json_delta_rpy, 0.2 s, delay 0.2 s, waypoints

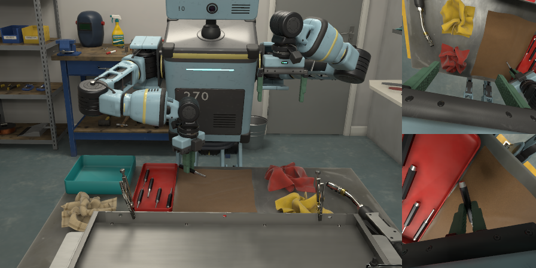R 367 -64 52, 0 0 -100, -77 64 0, 12. L 450 210 329, 0 1 -100, 0 -100 -1, 110. Base. Camera 1607 13 659, -93 -3 -36, -3 100 1

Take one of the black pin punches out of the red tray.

{"right": {"position": {"x": 15.0, "y": 32.4, "z": -0.5}, "rotation": {"roll": 0.0, "pitch": -0.4, "yaw": 16.8}, "grip": 0.00}, "left": {"position": {"x": -0.3, "y": 0.6, "z": 0.8}, "rotation": {"roll": -0.3, "pitch": 0.0, "yaw": 0.0}}, "base": {"forward": 0.2, "left": 0.5, "turn_left": 0.0}}
